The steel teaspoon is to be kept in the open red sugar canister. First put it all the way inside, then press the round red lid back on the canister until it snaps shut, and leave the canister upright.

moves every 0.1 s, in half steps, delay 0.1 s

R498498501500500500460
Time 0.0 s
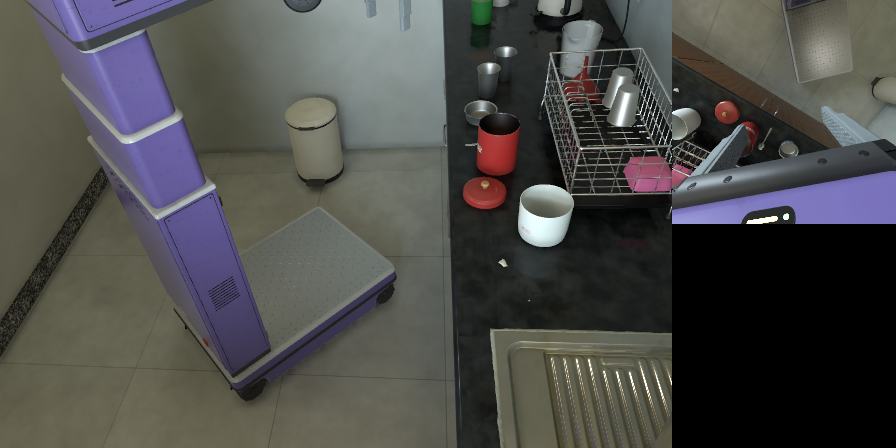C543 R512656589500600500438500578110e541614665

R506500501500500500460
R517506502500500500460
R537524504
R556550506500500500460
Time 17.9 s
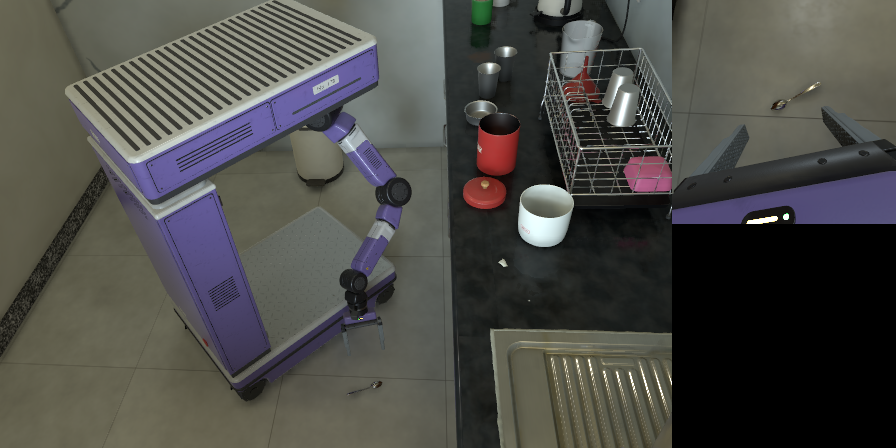C543 R473931539507589455401500486110e508831633

R487522474494510502500e487500477
R476544457490520503500e475498456
R469560445487526503500e454504445
R469568445485526504500
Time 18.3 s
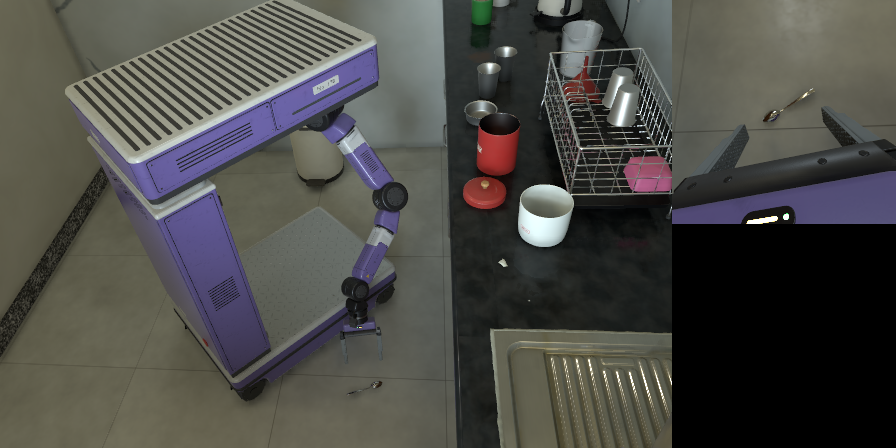C543 R469939532500587450400498497110e505831628

R472570456485526504500
R480558472488522502500
R489542486491514502500
R496524495494506502500
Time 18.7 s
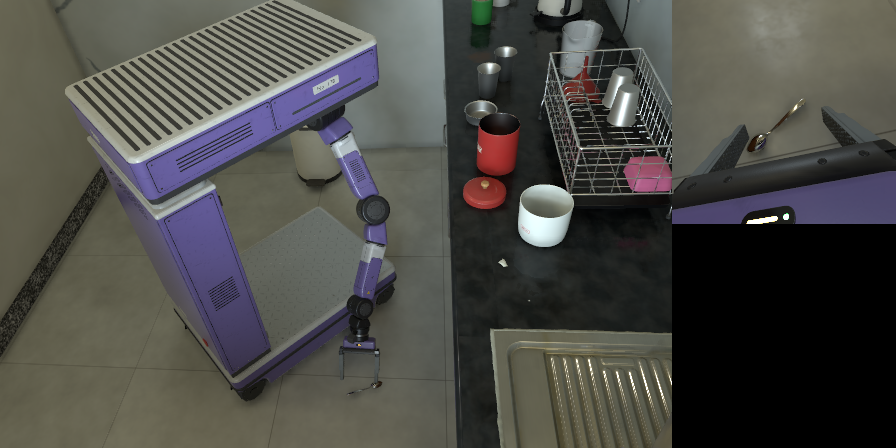C543 R464953523489582443401497515110e490833617

R500508500497502500500
hold
hold
R500506500
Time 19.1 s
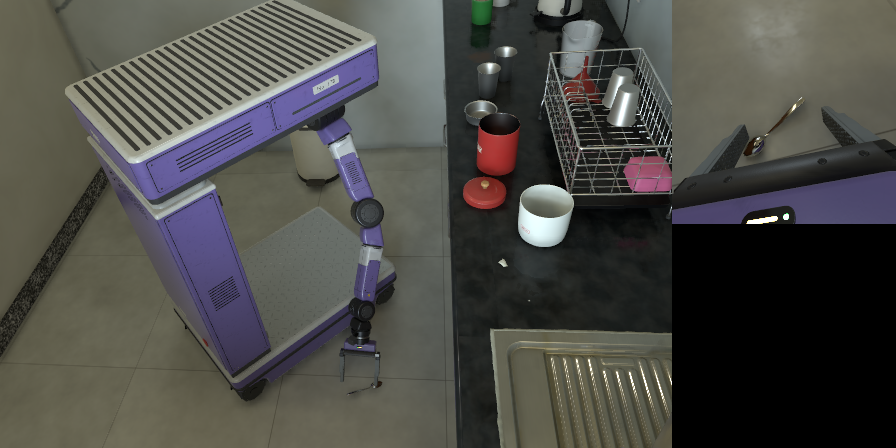C543 R464955523487580442401496517110e484835615

R500516500
R498518501
R500516503
R500512500
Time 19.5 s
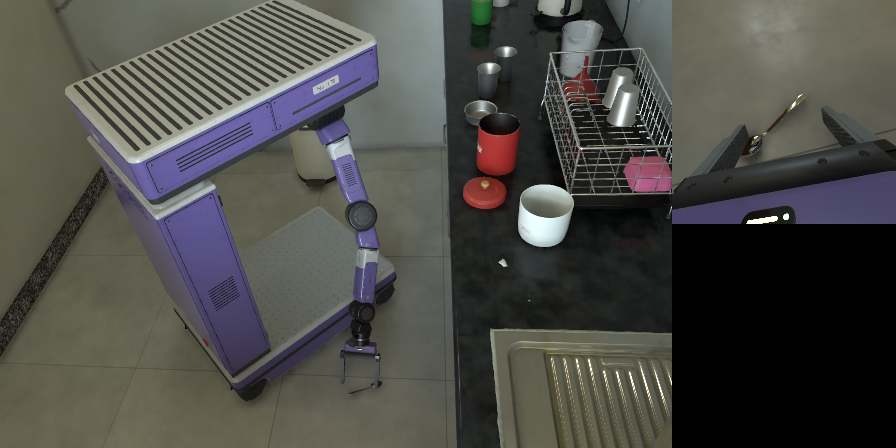C543 R463959523487581442401496516110e479835613

R502508499
hold
R499502506
R497504518503500500500
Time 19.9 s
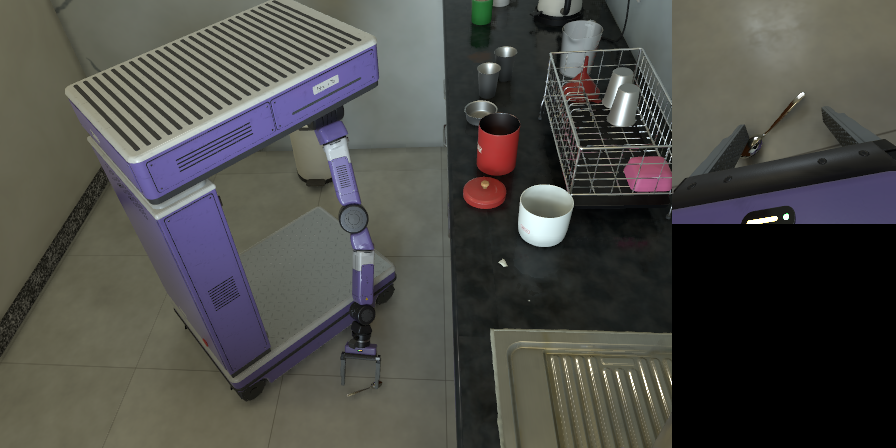C543 R464960522488580442401497517110e472836611

R497504525e538512531
R498502532502498503500e537518547
R500504538e534520552
R499500534e529518549
